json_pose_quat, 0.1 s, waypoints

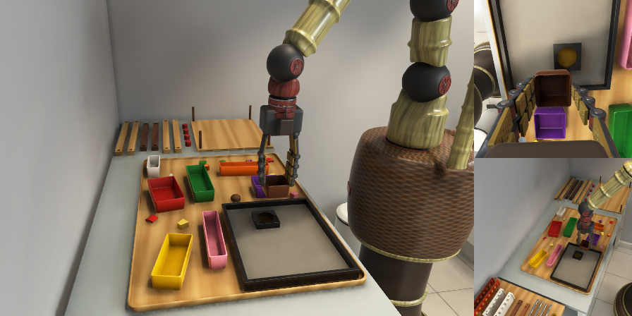R 442 331 978, 0 -1 -100, 94 33 0, 57. Base. Camera 422 1164 1379, 13 -91 -39, -99 -15 3
{"arm": {"position": [0.442, 0.331, 0.978], "rotation": [0.006, 0.579, 0.815, -0.005], "gripper": 0.057}, "base": [0.000, 0.000, 0.000]}

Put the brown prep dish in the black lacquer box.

{"arm": {"position": [0.406, 0.359, 0.969], "rotation": [0.000, 0.575, 0.818, -0.005], "gripper": 0.050}}
